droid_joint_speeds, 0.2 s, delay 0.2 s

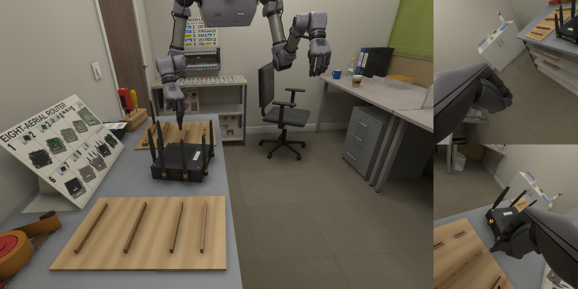R joints -8 14 115 21 -70 -12, 431 -296 1018, 0 -1 -100, 95 30 0, 4, tips 15 37 124, 21 56 126, 5 56 125, -12 42 56, -28 39 51. L joints 8 12 127 19 -97 -3, 468 281 1167, 1 0 -100, -97 25 -1, 0, tips 14 -38 124, 21 -48 125, 5 -49 125, -11 -51 122, -29 -52 109. Torso joints 676. Base. Camera 1394 -258 1366, -88 11 -47, 14 99 -3

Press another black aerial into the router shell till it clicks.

[0.89, -0.21, -1.01, 0.56, -0.70, -1.62, 1.00, 0.000, 0.000, 0.000, 0.000, 0.000, 0.000, 0.000, 0.000, 0.000, 0.000, 0.000, 0.000, 0.000, 0.000, 0.000, 0.00, 0.00, 0.00, 0.00, 0.00, 0.00, 1.00, 0.000, 0.000, 0.000, 0.000, 0.000, 0.000, 0.000, 0.000, 0.000, 0.000, 0.000, 0.000, 0.000, 0.000, 0.000, 0.000, 0.000, 0.000, 0.00]
